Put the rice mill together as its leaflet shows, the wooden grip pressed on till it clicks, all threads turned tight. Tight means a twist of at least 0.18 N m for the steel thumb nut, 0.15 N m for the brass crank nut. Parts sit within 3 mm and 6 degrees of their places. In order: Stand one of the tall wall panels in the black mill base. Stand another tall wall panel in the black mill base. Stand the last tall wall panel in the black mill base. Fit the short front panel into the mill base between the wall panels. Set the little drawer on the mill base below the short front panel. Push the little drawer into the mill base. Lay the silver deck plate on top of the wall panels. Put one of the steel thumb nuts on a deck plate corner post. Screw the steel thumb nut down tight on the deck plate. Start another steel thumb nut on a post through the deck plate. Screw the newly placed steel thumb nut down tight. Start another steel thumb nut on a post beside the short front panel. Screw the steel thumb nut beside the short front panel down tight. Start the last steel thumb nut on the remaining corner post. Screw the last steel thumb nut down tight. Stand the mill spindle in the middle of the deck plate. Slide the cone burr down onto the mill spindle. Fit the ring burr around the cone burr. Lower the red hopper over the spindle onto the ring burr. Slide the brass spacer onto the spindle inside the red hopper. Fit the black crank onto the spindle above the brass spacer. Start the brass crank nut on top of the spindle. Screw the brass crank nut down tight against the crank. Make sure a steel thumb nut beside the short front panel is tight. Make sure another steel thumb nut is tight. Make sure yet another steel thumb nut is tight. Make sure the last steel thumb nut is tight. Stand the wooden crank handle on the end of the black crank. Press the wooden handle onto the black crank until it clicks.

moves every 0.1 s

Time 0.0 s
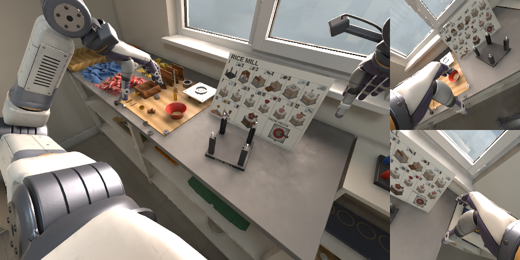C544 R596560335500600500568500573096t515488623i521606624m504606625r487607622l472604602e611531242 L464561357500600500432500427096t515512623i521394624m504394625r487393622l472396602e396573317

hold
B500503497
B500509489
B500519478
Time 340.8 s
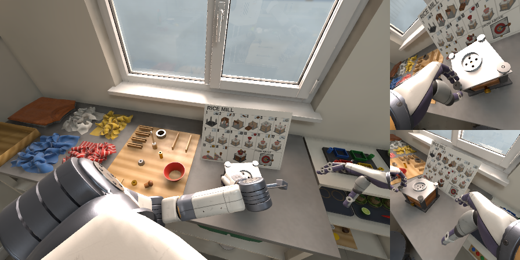C544 R619632317457590493483500599096t515488623i521606624m504606625r487607622l472604602e611598225 L540655325501600500521500402029t515475624i524431626m506431625r490460566l478461560e466635297

hold
hold
L501500499500501500500t500496501i500505500m500504501
hold
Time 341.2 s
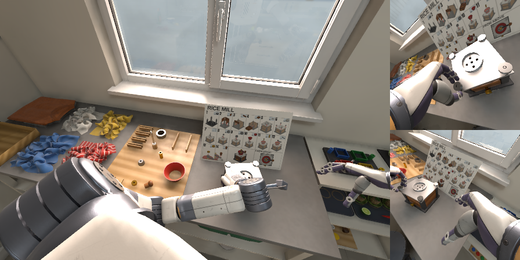C544 R619632317457590493483500599096t515488623i521606624m504606625r487607622l472604602e612598224 L540655325501600500520500402029t515475624i524431626m506431625r490460566l478461560e466634296

L500500500500502500500t499496500i500505500m500505500
L500500501500506500500t500496499i500503499m500502499
L500500501500524500500t501487496i499507498m500506497r500500498l501499498
L500500500500543500500t502482494i499508497m500508496r500500497
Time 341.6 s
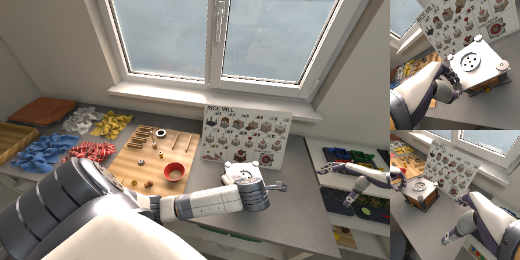C544 R619632317457590493483500599096t515488623i521606624m504606625r487607622l472604602e611598224 L540655325500600500508500400019t515470624i524436625m506435625r490460565l479461559e463634298

L499500500500555500500t502480493i498509497m500509496l501500497
L499500500500559500500t502477491i498511496m500510496r500500497l501500497e444470543
L499500501500560500500t501475490i498512496m500511495r500500497
L500499501500560500500t501475490i498514496m499513495r500500497l500500498
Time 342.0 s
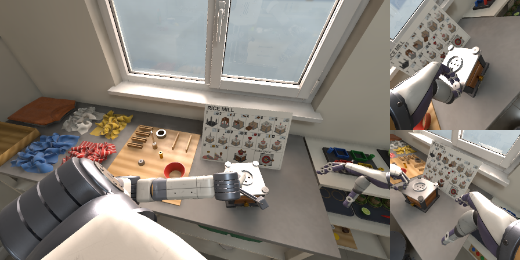C544 R619632317457590493483500599096t515488623i521606624m504606625r487607622l472604602e612598224 L540656325500600500439500421016t516468624i523437625m506436624r490460562l479461556e443624313

L500499501500560500500i498513496r500500497l500500498
L500500501499559499500t501476491m499512496l500500498
L500500501499558499500t500479492i499510496m500510496r500499497l500499498
L501500500499556499500t500483494i499508497m501507497l500499498e502453541
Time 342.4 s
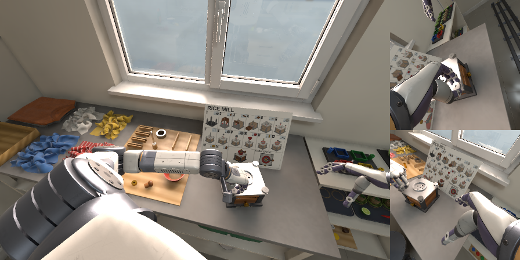C544 R619632317457590493483500599096t515488623i521606624m504606625r487607622l472604602e612598224 L540656325499600500401499486016t516468624i523437625m505437625r491460558l479460553e434607329

L501500500499554499500t499486495i500507498m501506498e514452541
L501499501499552500500t500486496i500505499r499499499l500499499e523458536
L501499501500552500500l500499499
L501500500500555500500t501484495i499506498r499499499
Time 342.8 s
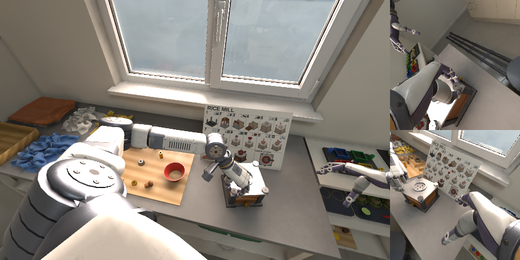C544 R619633317457590493483500599096t515488623i521606624m504606625r487607622l472604602e612598224 L540656326500600501415499553017t515469624i524438625m506436625r490458557l478459551e441592342

L501500499499559500500r500499499
L501500499499560500500t500486496i499505499
L502500499499561500500
L502499499500560501500t501485496r500499500e556499503
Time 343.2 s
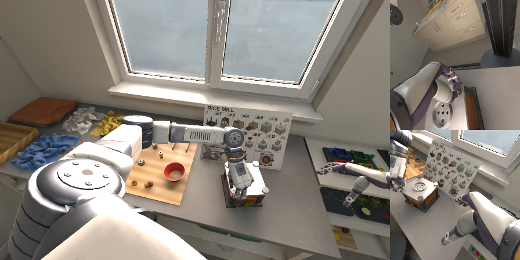C544 R619633317457590493483500599096t515488623i521606624m504606625r487607622l472604602e612598224 L540656326501600500475500597017t515469624i524438625m506436625r490458556l478459551e458594344

L502499498500560501500
L501500498500560501500t500486496m500505498
L501500498500560501500t499488496i499504498
L501500497501560501500t498490497i499503499m500503499e546484499
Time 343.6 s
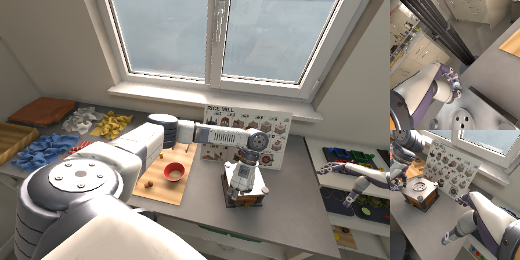C544 R619633317457590493483500599096t515488623i521606624m504606625r487607622l472604602e612598224 L540656326501600500551500586017t516469624i524437625m506436625r490457556l478459551e477592344

L501500497501560501500t498491497e544472502
L501499497501560501500t499488497i499504499m500504499e541461504
L500499497500548501500t499485495i499506498m499505498
L500499498500527501500m499506498
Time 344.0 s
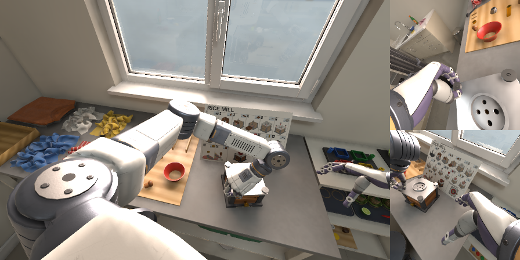C544 R619632317457590493483500599096t515488623i521606624m504606625r487607622l472604602e612598224 L540655326501600500596499528018t516469624i524437625m506436625r490457556l478459551e492580345

hold
L499500498500502500500
Lt499485495i499507498
Lt499484495
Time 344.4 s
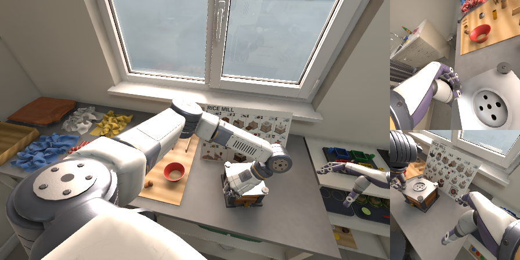C544 R619632317457590493483500599096t515488623i521606624m504606625r487607622l472604602e612598224 L540655326500600500598500521017t516469624i524438625m506437625r490457556l478459551e493580345

L500499497t499488496i499505499m500505498
Lt500496499i500501500m500502500
L500499498501495500500t500501500i500499500m500499500
L500500498501477500500t500503500i500497500m500497500e493502502
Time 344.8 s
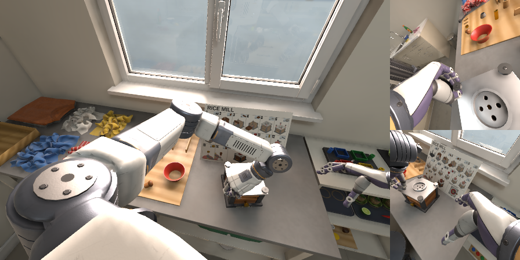C544 R619632317457590493483500599096t515488623i521606624m504606625r487607622l472604602e612598224 L540655326500600500597500525020t516471624i524436625m506436625r490457556l478459551e492580345

L500500499500457500500t500504500i500496500m500495500
L500500500500444500500
L500500501500441500500m500498500e464508507
L499500501500441500500t499501500i500498500r500500503l501502502
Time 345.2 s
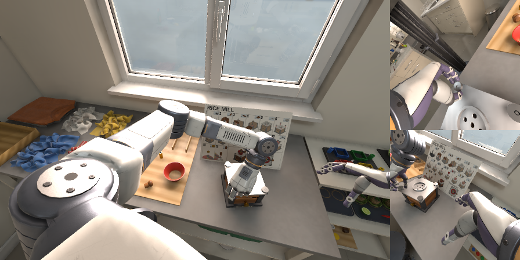C544 R619632317457590493483500599096t515488623i521606624m504606625r487607622l472604602e612598224 L540655325500600501556500583027t516474624i524433625m506431625r490457556l478459551e483583347

L499500501500442499500t499501500m500499500r500500504l500502505
L499500499500442499500r500501503l501502505e449503505
L499500500500441499500i499499500r500502506l500501503
L499500500499441499500m501500500l500500502
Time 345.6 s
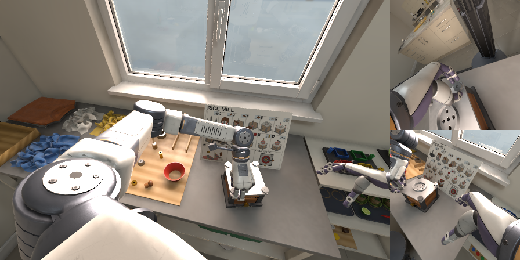C544 R619632317457590493483500599096t515488623i521606624m504606625r487607622l472604602e612598224 L540655326500600501492499600029t515475624i524431625m506431625r490458561l479461556e465584349

L499501500499441499500r500500502l500500502e446496498
L500500500500445499500r500500502
L500500499501449499500l501500502
L500500498501453499500
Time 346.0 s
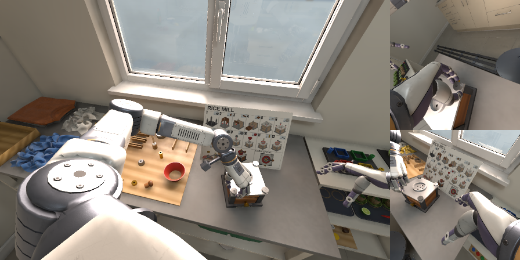C544 R619632317457590493483500599096t515488623i521606624m504606625r487607622l472604602e612598224 L540656326500600501422499563029t515475624i523431625m507431625r490459565l479461559e448582348

L500500498500455499500r500501501e472505491
L500500498499456499500l500500501e474520484
L500500498499455500500e475536476
L499500500500452500500e481542473
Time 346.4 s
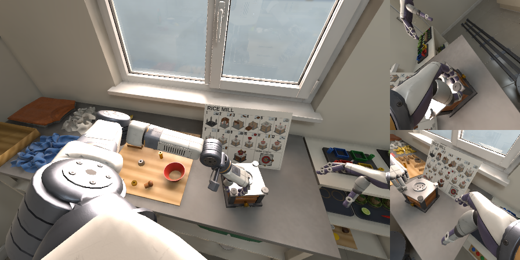C544 R619633317457590493483500599096t515488623i521606624m504606625r487607622l472604602e612598224 L540656325500600499400500510029t515475624i523431625m507431625r490460566l479461560e438588343

L500500501501449500500
L501499501501444500500
L501499500500441500500
L501500500500440500500
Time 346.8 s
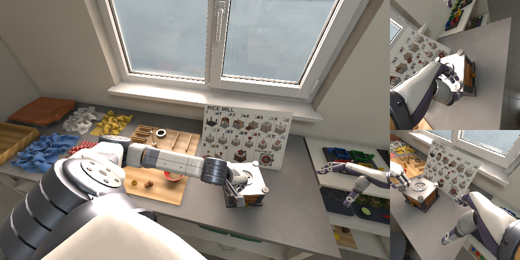C544 R619632317457590493483500599096t515488623i521606624m504606625r487607622l472604602e612598224 L540655325500600499419500441029t515475624i523431625m507431625r490460566l479461560e437604333

L501500500501440500500
L501500500501440500500
L500501499500445501500e548537468
L500501498500457502500
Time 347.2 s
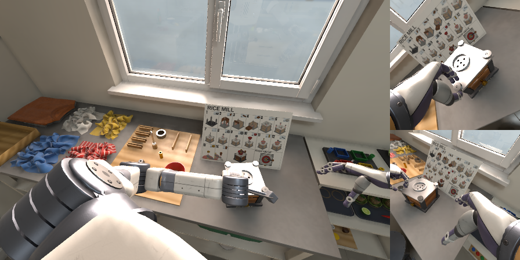C544 R619632317457590493483500599096t515488623i521606624m504606625r487607622l472604602e612598224 L540655326502600500481500402029t515475624i523431625m507431625r490460566l479461560e452621320

L500501499500466502500
L502499499500472501500e530525461
L501500500500475500500e529536430
L499501498500483501500e521529434
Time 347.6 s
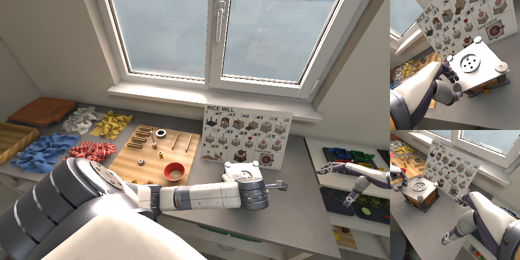C544 R619632317457590493483500599096t515488623i521606624m504606625r487607622l472604602e612598224 L541655325502600500514500401029t515475624i523431625m507431625r490460566l479461560e464631305

hold
hold
hold
hold
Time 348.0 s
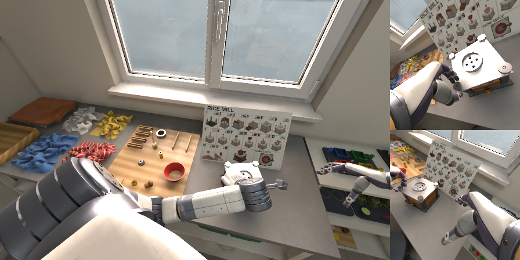C544 R619633317457590493483500599096t515488623i521606624m504606625r487607622l472604602e612598224 L540656325500600500521500402029t515475624i523431625m507431625r490460566l479461560e466634296

hold
hold
hold
L500500499
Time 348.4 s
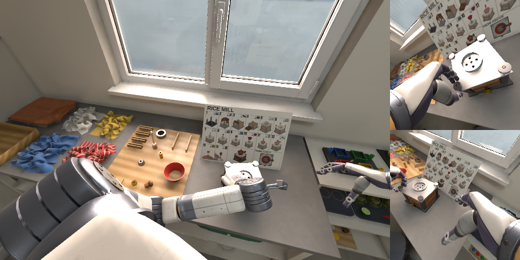C544 R619633317457590493483500599096t515488623i521606624m504606625r487607622l472604602e612598224 L540656325500600500520500402029t515475624i523431625m507431625r490460566l479461560e466634296

hold
hold
hold
hold
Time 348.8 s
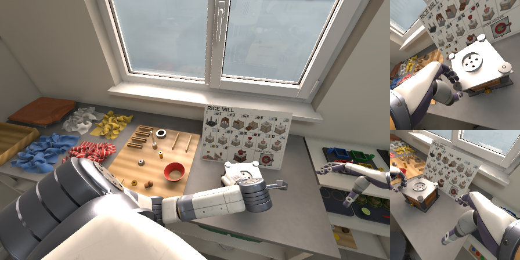C544 R619633317457590493483500599096t515488623i521606624m504606625r487607622l472604602e612598224 L540656325500600500520500402029t515475624i523431625m507431625r490460566l479461560e466634296

L500500500500501500500t500496500i500504500m500505500
hold
L500500501500502500500t500496500i500504500m500505500
L500500500500506500500t499500500i501500500m500501500
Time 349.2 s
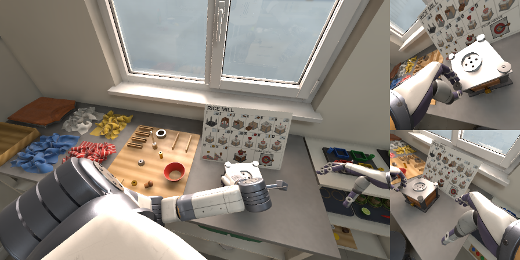C544 R619633317457590493483500599096t515488623i521606624m504606625r487607622l472604602e612598224 L540656325500600500518500402022t515472624i523435625m507435626r490460566l479461560e466634296

L500500500500523500500t501489497i499505499m499506498r500500499l500500499
L500500500500543500500t503473490i498513496m499513494r500500497l501500497
L500500500500556500500t504469486i498516494m499516492
L500500500500559500500t503472488i498514495m500513494r500500497l501499497e445471543
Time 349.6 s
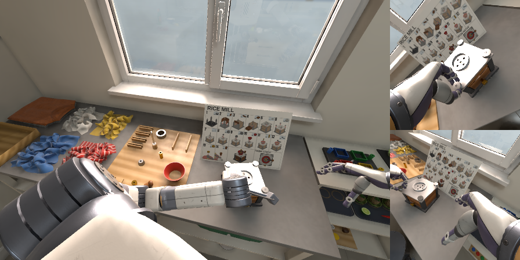C544 R619633317457590493483500599096t515488623i521606624m504606625r487607622l472604602e612598224 L540656325500600500463500407016t516468623i524436625m506437624r490460563l479461557e453631304

L500499500500559500500t503469487i498516494m500515493r500500497l501500497
L501499500499559500500t502470487i498517494r500500497l500500498
L502500500499559500500t502473489i498515495m499514494r500500497l500500498
L501500499499559499500t502477491i498512496m499512495r500500497l500500498
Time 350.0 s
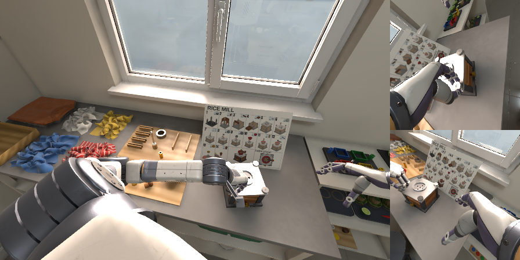C544 R619632317457590493483500599096t515488623i521606624m504606625r487607622l472604602e612598224 L540656325499600500409499459016t515468624i524437625m506437624r490460560l479461554e436615321

L501500499499558499500t502480493i498509497m499509496l500499498
L502500498499557499500t502485495i499507498m500507497r500499498l500499498e503453541
L502499498499555499500t501487496m500506498e516452541
L501499499499552500500i499506498r499499499l500499499e524460535
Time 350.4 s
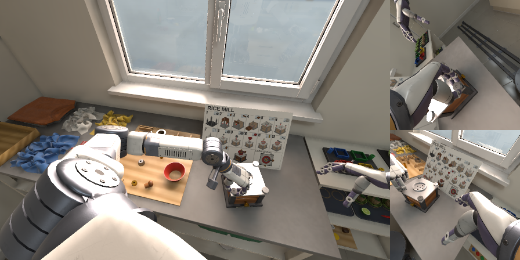C544 R619633317457590493483500599096t515488623i521606624m504606625r487607622l472604602e612598224 L540656325500600501405500532018t515470624i523437625m506437625r491459557l479460552e436597337

L501500499499553500500t502484495i499507498m500506498r499499499
L501500499499556500500t502481494i499509498m500508497l500499499
L501499498499559500500t501479493i499510497m500509497r500499499
L501500498499560500500t501478493i499511497r500498499
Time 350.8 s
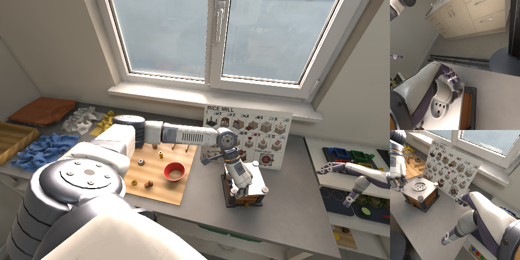C544 R619632317457590493483500599096t515488623i521606624m504606625r487607622l472604602e612598224 L540656326500600501442499582017t516469624i523436625m506438625r490459557l478459551e449593344

L501500498499560500500t500480493
L501500497500560500500t500481494i499510497m500508497e556498503
L501500497500560501500t500483494i498509497m500507497
L500500498500561501500t499484495i498508498m500506498
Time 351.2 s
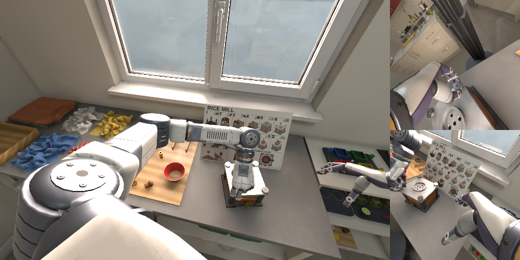C544 R619632317457590493483500599096t515488623i521606624m504606625r487607622l472604602e612598224 L540656326501600500526500597017t516469624i524437625m506438625r490457556l478458551e469592345

L500500498500560501500t499486496i499507498m500505498
L501499497501560501500t499487496i499506498e545483499
L501500497501560501500t499488496m500505498e544470502
L500500498501560501500t499489497m500504499e541462503
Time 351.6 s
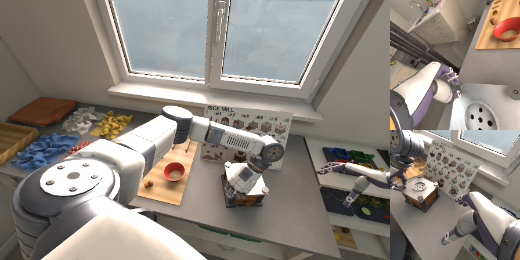C544 R619632317457590493483500599096t515488623i521606624m504606625r487607622l472604602e612598224 L540656325501600500587499550017t516469624i524436625m506438625r490457556l478458551e486586344

L500499498500546501500t499488496
L500499499500526501500t499486496i499508498m500505498
L500500499
hold
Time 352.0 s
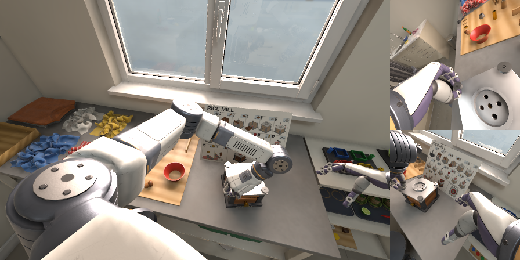C544 R619633317457590493483500599096t515488623i521606624m504606625r487607622l472604602e612598224 L540656325500600500598500520017t515469624i524436625m506438625r490457556l478458551e493580345

Lt499487496
Lt500491498i499505499m500504499
L500500499500499500500t500497500i500501500m500501500
L500500499500493500500t500501500i500499500m500499500
L500500500500475500500t500503500i500497500m500497500e490502503
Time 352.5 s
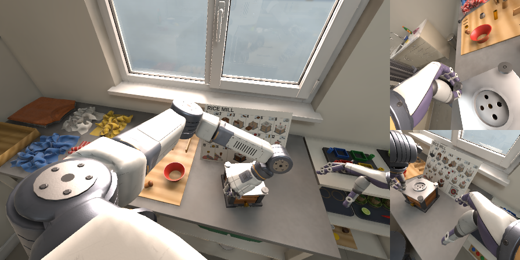C544 R619633317457590493483500599096t515488623i521606624m504606625r487607622l472604602e612598224 L540656325500600500598500521019t515470624i524435626m506437626r490457556l478458551e493580345

L499500500500455500500t500504500i500495500m500495500
L499500501500443500500m500496500
L499500501500440500500i500499500m500496500r500501501l500501501e462507508
L499500501500441500500t500501500r500502503l500501504
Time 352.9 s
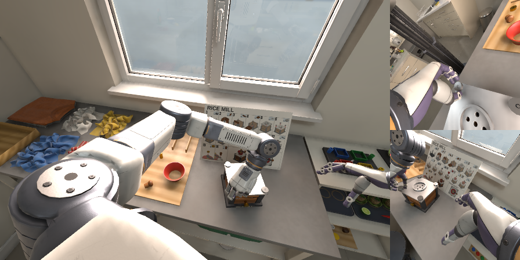C544 R619632317457590493483500599096t515488623i521606624m504606625r487607622l472604602e612598224 L540655325500600500563500578028t515474624i524431626m506432626r490457556l478459551e483583347

L499500501500441500500t500501500r500502506l500501503
L499500500500441499500t500502500i500499500l501501506e448503505
L500500500500441499500i500499500l501501504
L499500500500441499500r500500502l501501504
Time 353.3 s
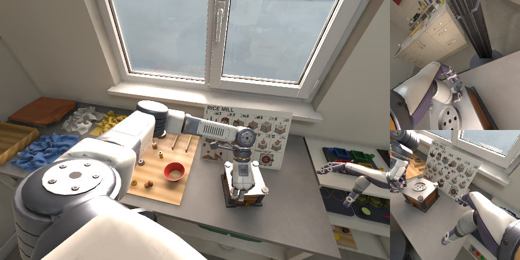C544 R619632317457590493483500599096t515488623i521606624m504606625r487607622l472604602e612598224 L540655326500600501499499600029t515475624i524431626m506430626r490459562l478460556e464584349

L499500500500442499500r500500502l500500502e448495498
L499499500500445499500r500500502l500500502
L499500499500449499500r500500502
L499501499500452499500r500500502
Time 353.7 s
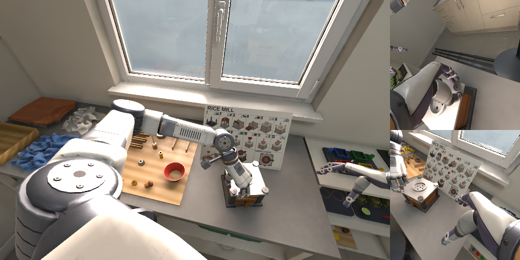C544 R619633317457590493483500599096t515488623i521606624m504606625r487607622l472604602e612598224 L540656326499600500431499573030t515476624i524430626m506430626r490459564l478461559e447582348

L500500499500455499500e472506491
L500500498500456499500e474522484
L500500498500455500500e476539475
L500500500500452500500e483543472
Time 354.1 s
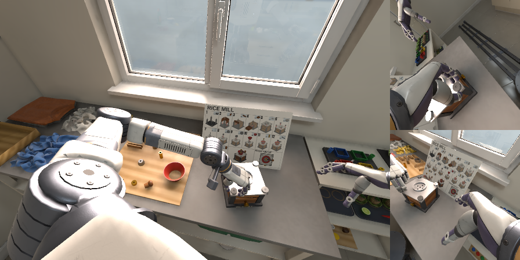C544 R619632317457590493483500599096t515488623i521606624m504606625r487607622l472604602e612598224 L540656325500600500402500522030t515476624i524430626m506430626r490459566l478461560e437588343

L500499501500459499500
L501499502501476499500
hold
hold
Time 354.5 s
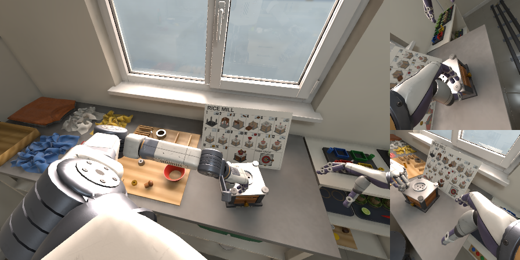C544 R619632317457590493483500599096t515488623i521606624m504606625r487607622l472604602e612598224 L540655326501600500402501478030t515476624i524430626m506430626r490459566l479461560e435597337

hold
hold
L499500499
Lt500495500i500506500m500506500
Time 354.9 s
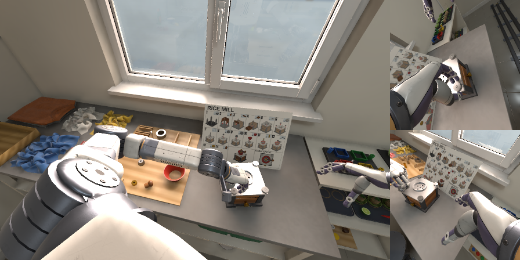C544 R619632317457590493483500599096t515488623i521606624m504606625r487607622l472604602e612598224 L540655326500600500402500478030t515476624i524431626m506431626r490459566l479461560e435597337

L500500500500501500500
Li500506500m500505500
L500500500500502500500t501496499i500503499m500503499
L500501500500511501500t502486496i499507498m500507497r500500498l500500498
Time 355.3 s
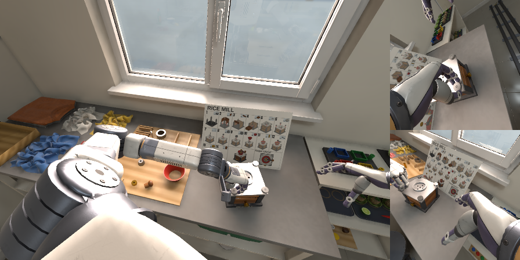C544 R619632317457590493483500599096t515488623i521606624m504606625r487607622l472604602e612598224 L540655325500600500402500480020t515471624i524436625m506436626r490459566l478461560e435597337

L499501499500527501500t502480494i498509497m499509496r500500497l501500497
L500501500499539501500t502482494e508472519
L500500500499544500500i499510497m500509497r500500497l501499497
L500500501499544500500t501484495r500500497
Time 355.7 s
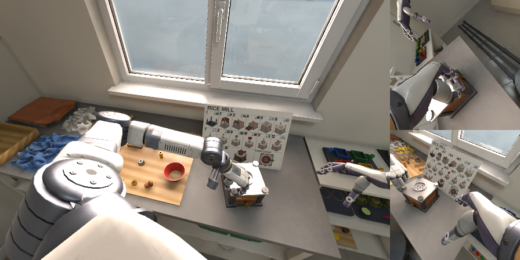C544 R619632317457590493483500599096t515488623i521606624m504606625r487607622l472604602e612598224 L540656326499600500404499529017t517469624i524437625m506437625r490459562l479460556e438589343

L500500500500545499500t500482494i498511497m500509496l500500498
L501500499500549500500t499482494i498510497r500500497l500500498
L501500499500553500500t499484495i498509497m500508497l500500498
L501500499499556500500t498486496i499508498m501507498r500499497l500499498
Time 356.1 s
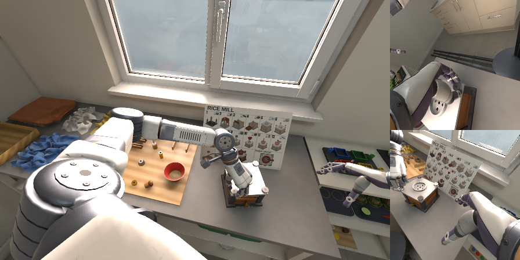C544 R619632317457590493483500599096t515488623i521606624m504606625r487607622l472604602e612598224 L540656326500600501441499581017t516469624i524438625m505438625r490460559l479460553e448588346

L501500499499558500500t498487496i498507498m501506498l500499498
L501500499500559500500t498488497i498506498m500505498
L501500499500560500500t498490497i499505498r500499499l500499499e556498501
L501500499500561500500t498491498i499504499m500504499l500499499
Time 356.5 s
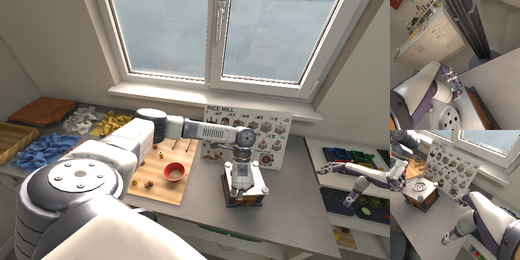C544 R619632317457590493483500599096t515488623i521606624m504606625r487607622l472604602e612598224 L540656326501600500514500599018t516470624i524438625m506438625r490458557l478459552e466589347

L501500499500561501500m500503499r499499499e554489498
L501500498501560501500r499499499
L501500498501560501500
L501500498501559500500t497493498e537484496
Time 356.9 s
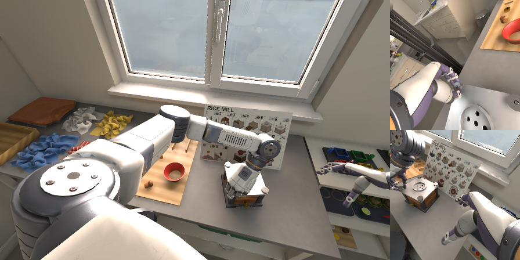C544 R619633317457590493483500599096t515488623i521606624m504606625r487607622l472604602e612598224 L540656325500600500580500560018t516470624i524437626m506438625r490457556l478458551e484586345

L501500498501556500500i499504499m501502499e535476498
L500500499501538500500t496494498i499503499
L500500499500518501500t497495499m501501500r500500501l501501501
L500500499i499504499
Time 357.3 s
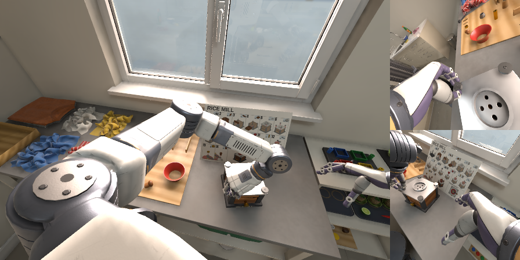C544 R619633317457590493483500599096t515488623i521606624m504606625r487607622l472604602e611598224 L540656326500600500598500521019t514470624i524436626m507437625r490457557l478459551e493580345

Lt498496499
Lr500500501l500500501
Lt499498499i500502499m500501499
L500500500501499500500t500499500i500499500m500499500r500500499l500500499
Lt500502500i500498500m500497500r500500499l500500499
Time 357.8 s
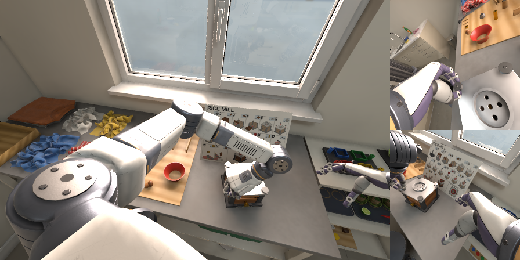C544 R619633317457590493483500599096t515488623i521606624m504606625r487607622l472604602e612598224 L540656325500600500598500521020t514471624i524436626m507437625r490458558l478459552e493580345

L500500501500498500500t500504500i500496500m500495500
L500500501500487500500t500505500i500495500m500493500r500500502l500500502e495499502
L500500501500468499500m500496500r500500504l501501504
L500500501500452499500t501501500i500498500r500501503l500501503
